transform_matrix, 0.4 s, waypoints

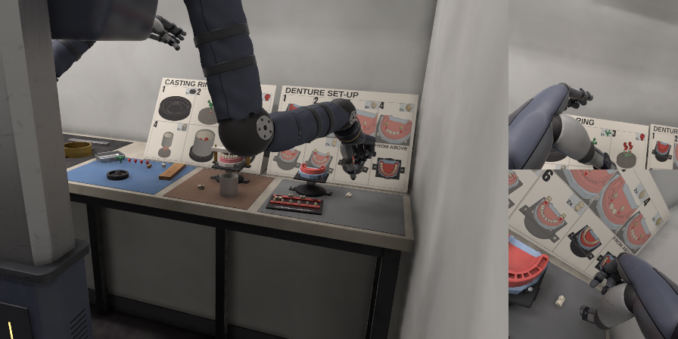R 474 -507 81, 15 -20 -97, 95 -23 20, 18, tips 15 24 124, 15 70 125, 6 43 74, -10 40 66, -22 39 59. L 561 36 395, 39 -74 -55, -92 -26 -29, 96, tips 15 12 123, 21 -106 124, 4 -106 125, -13 -107 122, -28 -104 102. Base. Camera -594 -497 410, 92 23 -31, 25 -97 3
right matrix: 0.263 0.952 0.153 0.474 0.952 -0.230 -0.204 -0.507 -0.159 0.200 -0.967 0.081; gripper: 0.018; thumb: 0.015 0.024 0.124; index: 0.015 0.070 0.125; middle: 0.006 0.043 0.074; ring: -0.010 0.040 0.066; little: -0.022 0.039 0.059
left matrix: -0.070 -0.920 0.386 0.561 -0.619 -0.264 -0.740 0.036 0.782 -0.291 -0.551 0.395; gripper: 0.096; thumb: 0.015 0.012 0.123; index: 0.021 -0.106 0.124; middle: 0.004 -0.106 0.125; ring: -0.013 -0.107 0.122; little: -0.028 -0.104 0.102
base: 0.000 0.000 0.000

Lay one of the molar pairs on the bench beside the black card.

right matrix: 0.253 0.964 -0.084 0.483 0.884 -0.266 -0.385 -0.494 -0.393 0.023 -0.919 0.027; gripper: 0.017; thumb: 0.015 0.025 0.124; index: 0.015 0.070 0.126; little: -0.021 0.039 0.059
left matrix: -0.071 -0.920 0.386 0.561 -0.618 -0.263 -0.740 0.036 0.783 -0.291 -0.550 0.395
